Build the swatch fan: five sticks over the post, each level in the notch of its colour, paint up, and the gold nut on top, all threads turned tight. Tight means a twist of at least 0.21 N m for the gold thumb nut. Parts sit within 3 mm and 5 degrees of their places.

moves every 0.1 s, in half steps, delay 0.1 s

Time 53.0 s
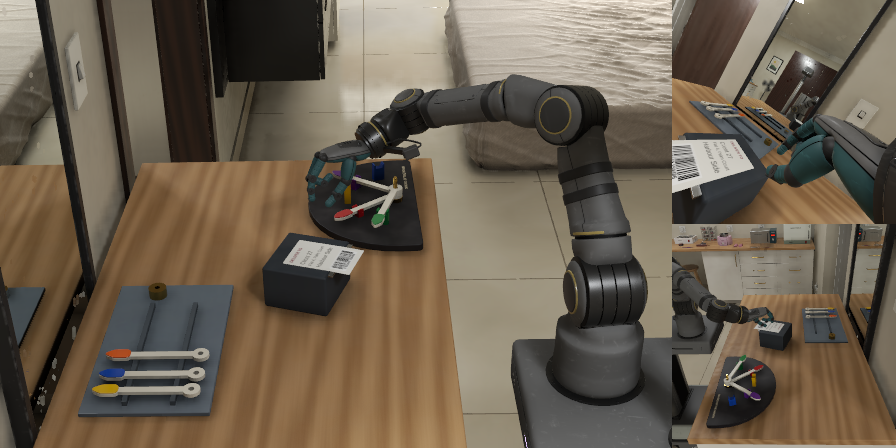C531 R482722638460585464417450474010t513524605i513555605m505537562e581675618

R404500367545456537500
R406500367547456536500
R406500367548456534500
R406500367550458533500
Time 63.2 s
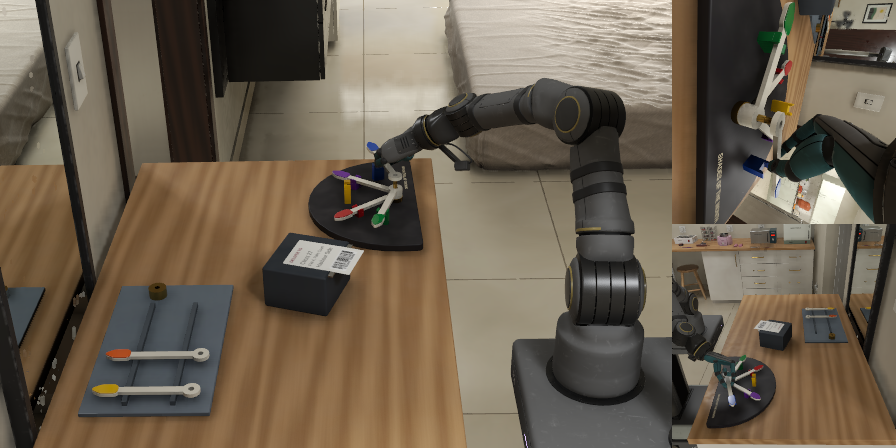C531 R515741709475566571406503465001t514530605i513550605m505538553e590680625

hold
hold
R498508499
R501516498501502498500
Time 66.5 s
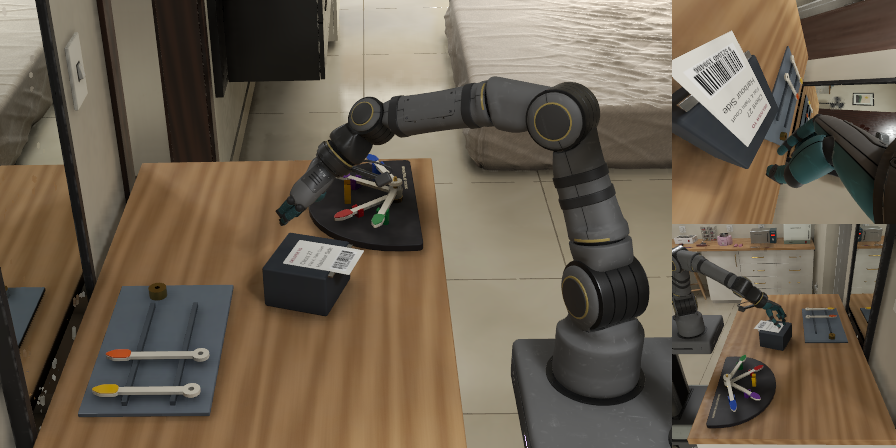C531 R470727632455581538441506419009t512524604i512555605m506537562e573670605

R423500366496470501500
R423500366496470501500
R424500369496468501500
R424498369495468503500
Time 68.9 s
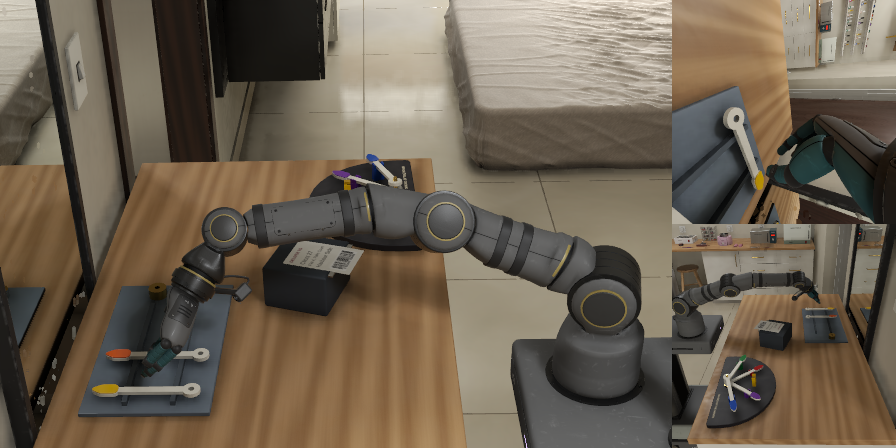C531 R426740556437578502498500400009t512524604i512555605m506537562e532703590

hold
hold
R501516503
R503534503
R503546503500498500500
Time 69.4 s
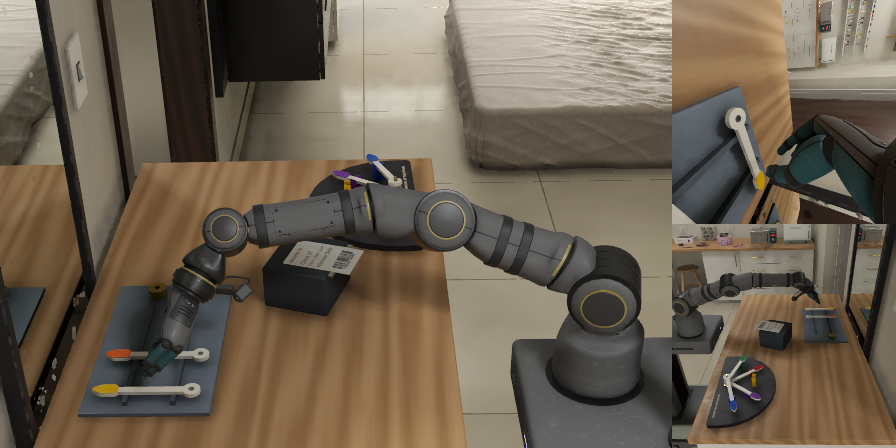C531 R426742556437578502498500400009t512524604i512555605m506537562e532703591

R504546501
R501540503
R502534501
R500520500
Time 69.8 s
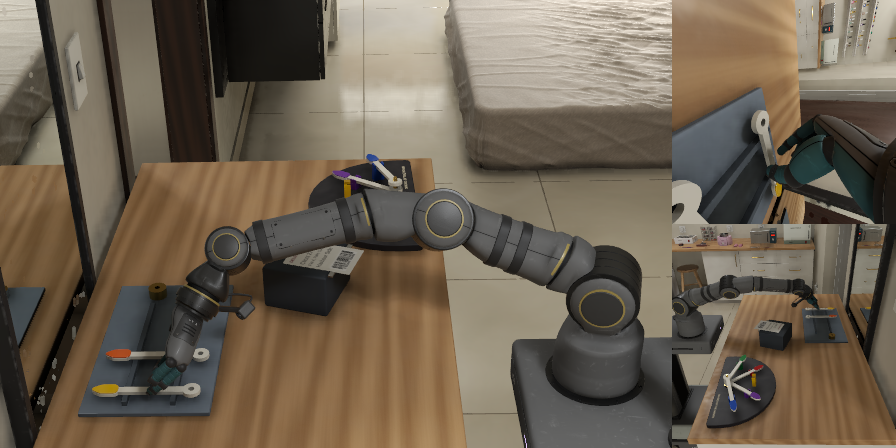C531 R427750557437578501498500400009t512524604i512555605m506537562e531705593

hold
hold
Rt500503500i500497500
Rt500505500i501495500
Ri501494500
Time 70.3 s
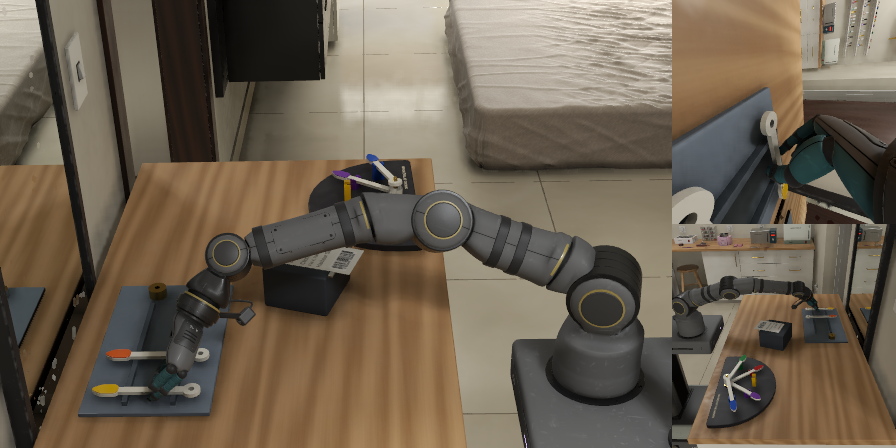C531 R427751556437578501498500400008t513525604i513554605m506537562e531705593

Rt500505500i501494500
Rt500505500i500494500
Rt500503499i500497499
Rt501507497i501493497m500500498
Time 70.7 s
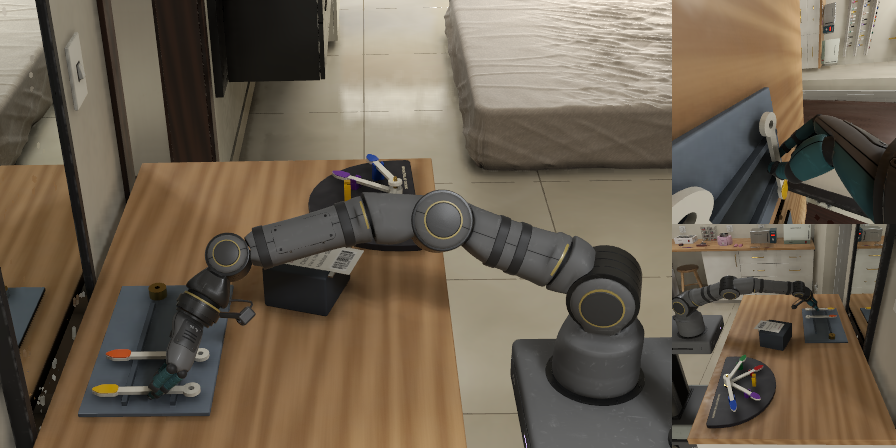C531 R427751556437578501498500400002t512528605i513550606m506537562e531705593

Rt501511496i502489495m500500497
Ri502490496
R501492503i502489496m500500497
R501486503i502490497m500500497
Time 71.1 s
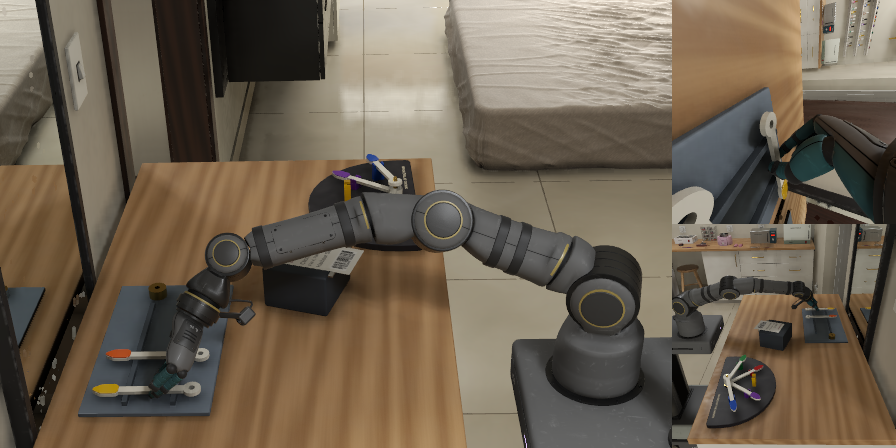C531 R427751556437578501498500400001t512529604i513549605m506537560e531705593

R500476500t501511497
R500474500
R500476500m500500497
R499482502
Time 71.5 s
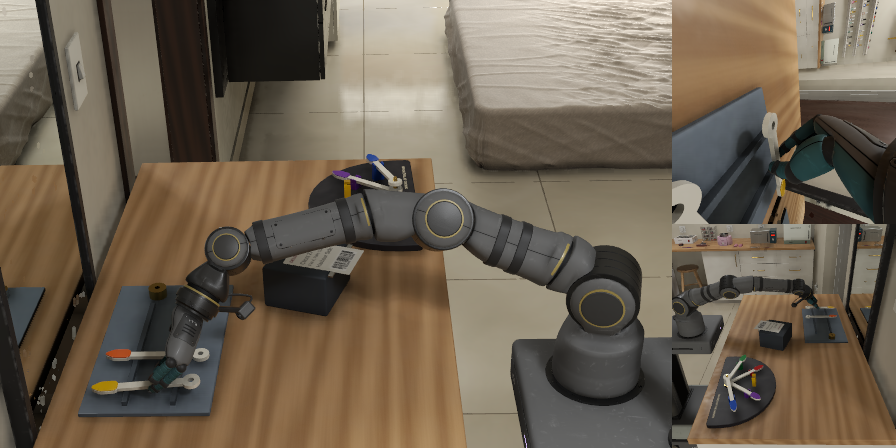C531 R427747556437578501498500400001t512529604i514549606m506537557e532704592

hold
Rt502510497i501489496m500500498
R502498501
hold
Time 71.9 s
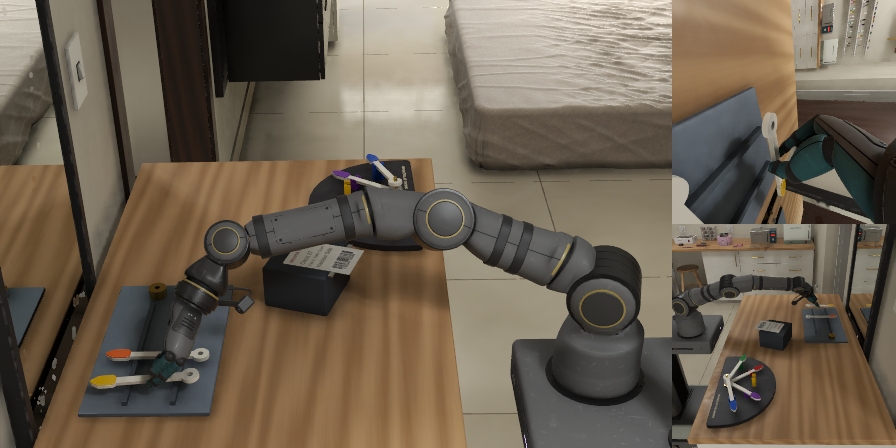C531 R427745556437578501498500400001t512529604i514549606m506537554e532704592

hold
R499478502
R499454502
R499422502
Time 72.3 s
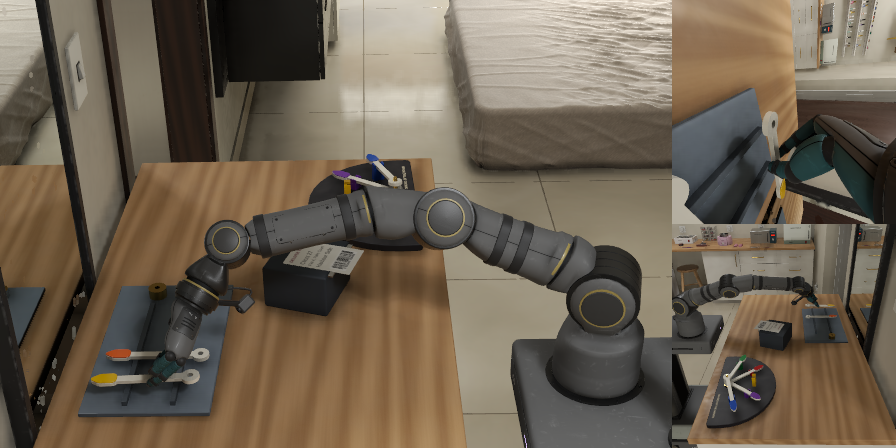C531 R427744556437578501498500400001t513529604i513549606m506537553e532703591

R502406501
R502410501
R500432500
R499462502
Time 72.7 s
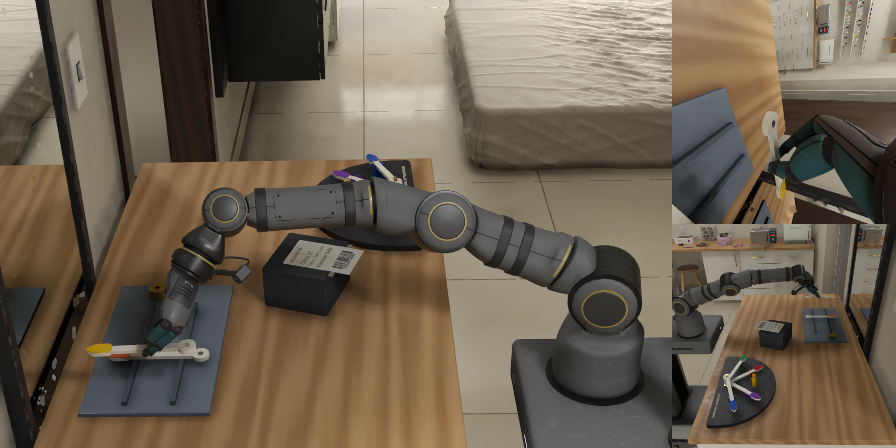C531 R427729556437578501498500400001t513529604i513549606m506537553e531704586

hold
hold
hold
hold
B500497500
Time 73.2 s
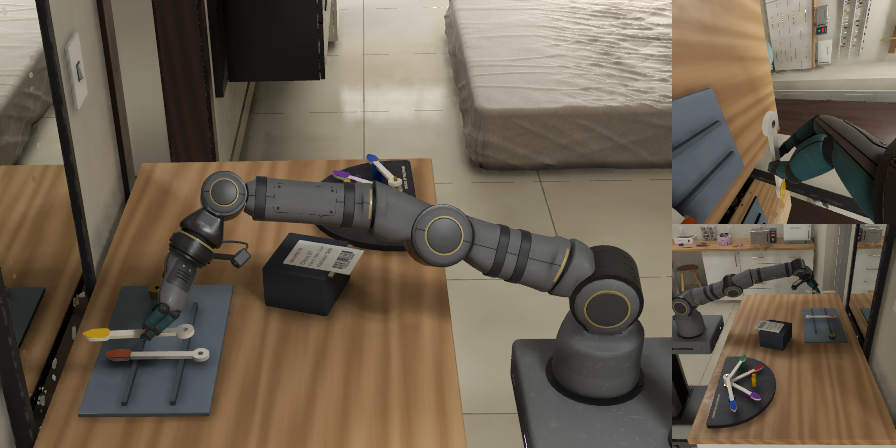C531 R427725557437578501498500400001t513529604i513549606m506537553e530706584

B500487500
B500472500
B499457499
B499446499
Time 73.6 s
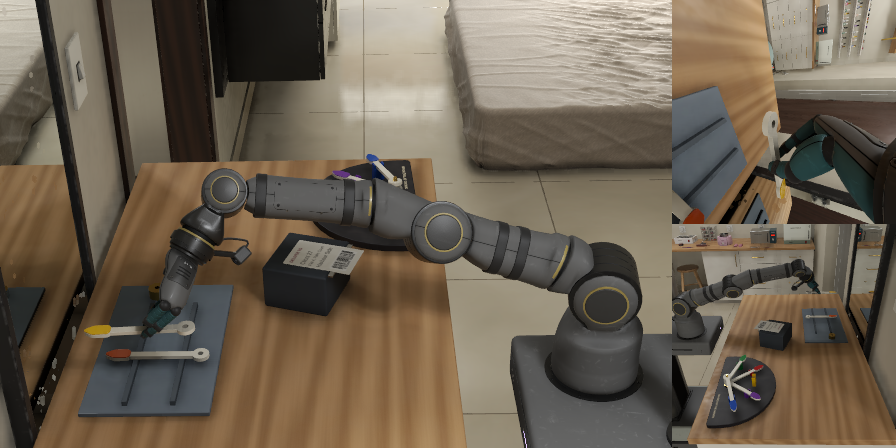C531 R427726566437578502498501400001t513529604i513549606m506537553e530706594

B499439499
B499436499
B499436499
B499440499
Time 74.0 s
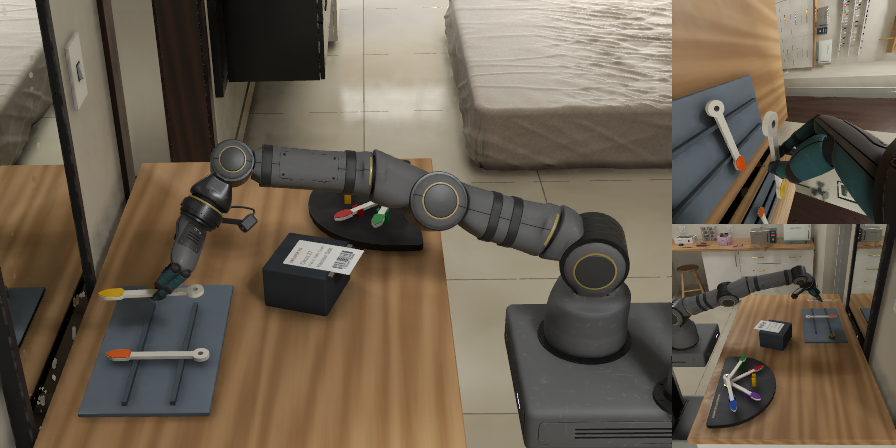C531 R428726589437578502498500400001t513529604i513549606m506537553e531706619

B499448500
B499460500
B500475500
hold
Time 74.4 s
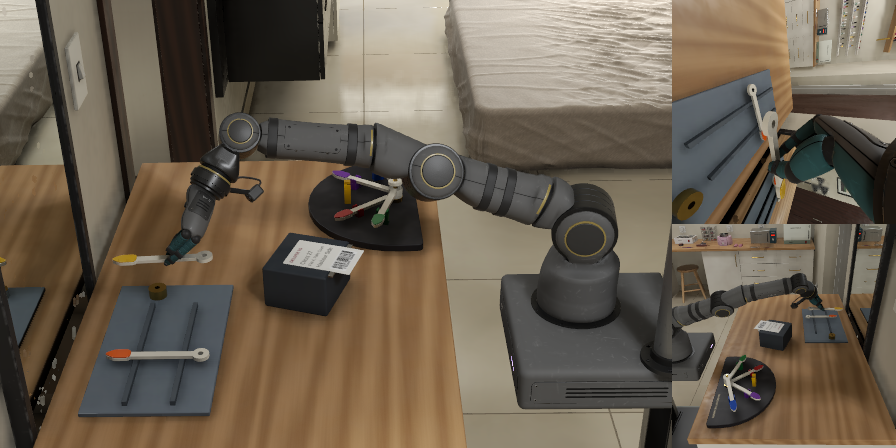C531 R428725609437578501498500400001t513529604i513549606m506537553e532706636

R499500496500500500500
hold
hold
R501498503
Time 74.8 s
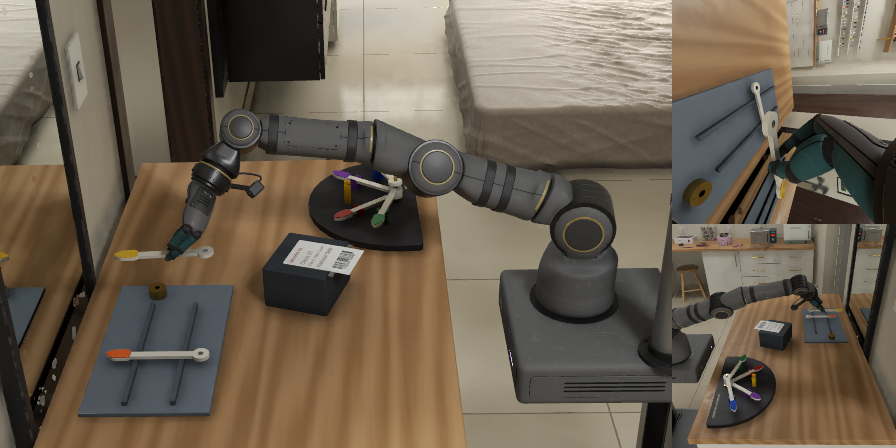C531 R428725609437578501498500400001t513529604i513549606m506537553e531706637

hold
hold
hold
R506484508
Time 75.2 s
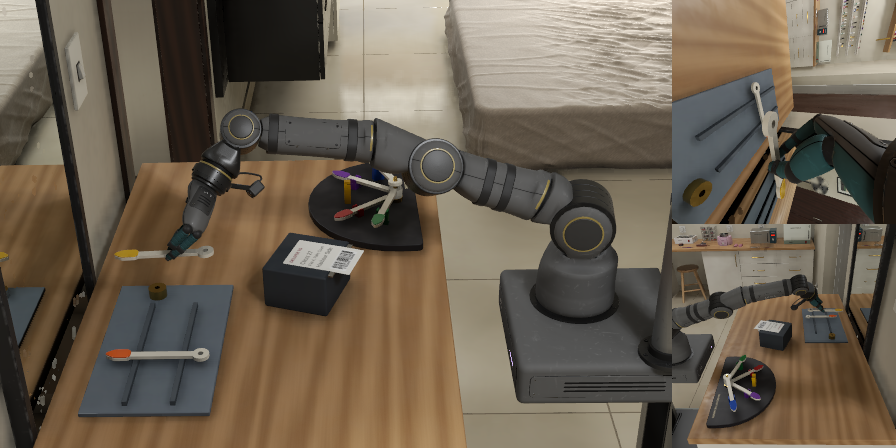C531 R428725609437578501498500400001t513529604i513549606m506537553e532706637

R515472518
R532470538
R548482553
R560492568499498502500
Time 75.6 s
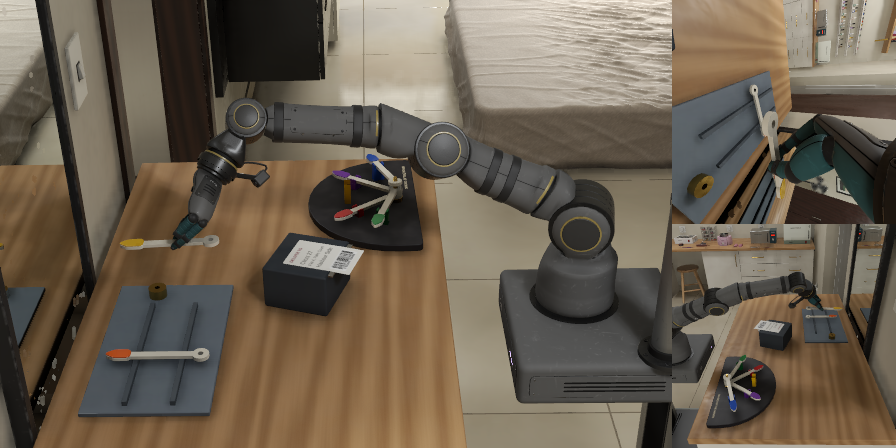C531 R433721615437578501498500400001t513529604i513549606m506537553e537696644

R574496583
R589498598
R601500612
R606500616498498499500
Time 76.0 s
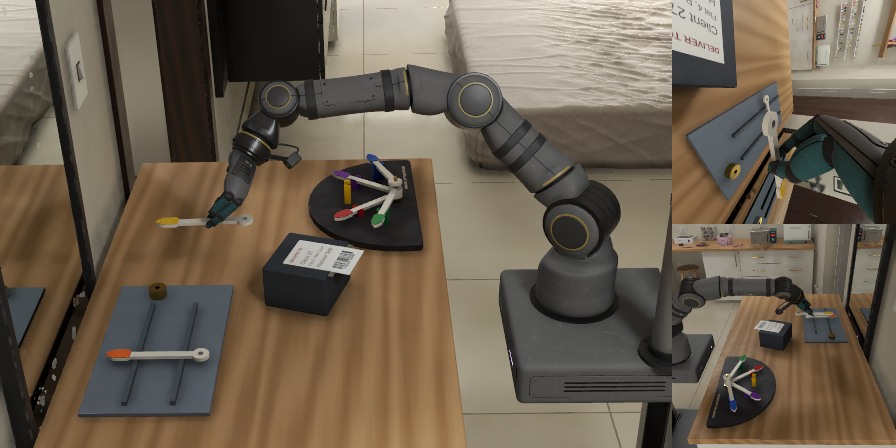C531 R447721631436577501498500400001t513529604i513549606m506537553e553682657

R605502618
R605502618
R605502618500498500500
R605500618
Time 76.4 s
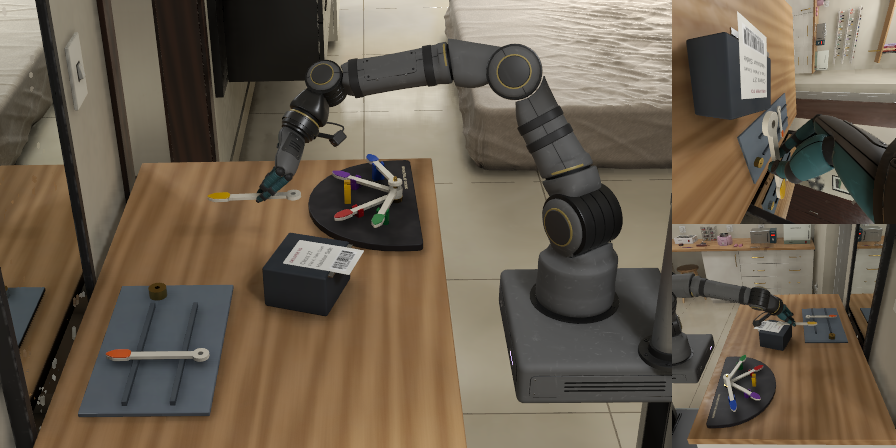C531 R469721654435576500499499400001t513529604i513549606m506537553e570674663

R603500617497496501500
R603502617
R601504616
R598508613
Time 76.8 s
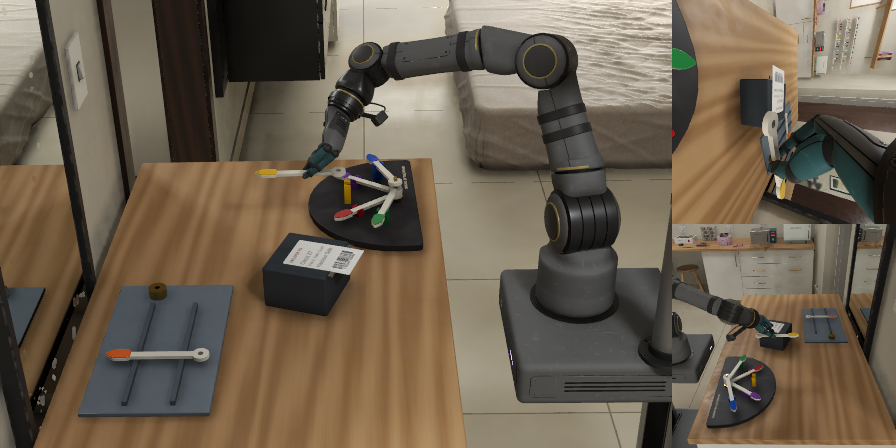C531 R485721671435576499500498400001t513529604i513549606m506537553e582672664

R594516608500498500500
R587528601
R577546588
R562560570498498499500
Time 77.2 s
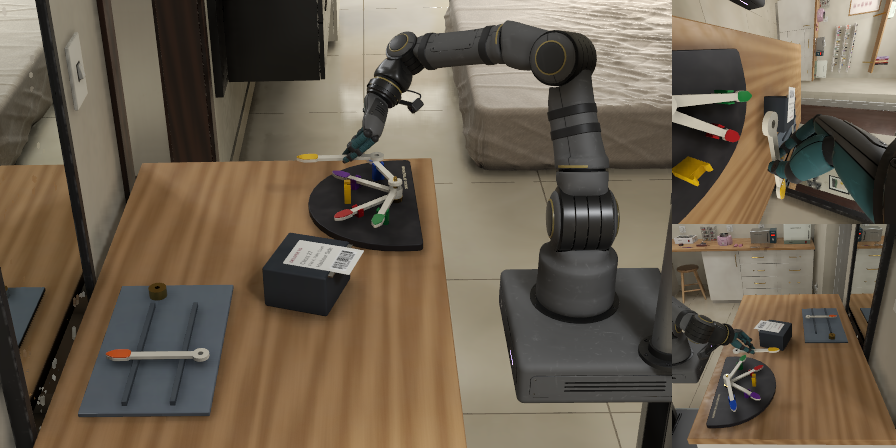C531 R501726689434575498501498400001t513529604i513549606m506537553e588673668

R540564544
R520556523
R506536508
hold
